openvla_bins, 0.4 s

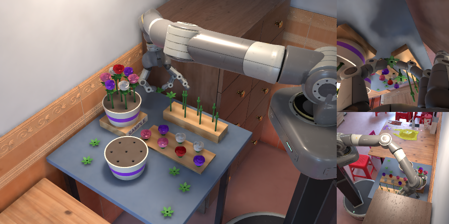R -34 -92 1541, 11 88 46, 96 -21 19, 21, tips 0 -26 158, 30 115 165, 0 18 160, -30 107 170. Base. Camera 1827, 0 -76 -65

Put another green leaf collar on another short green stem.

153 119 58 129 77 85 9 128 129 128 128 121 133 128 127 128 128 122 131 128 128 128
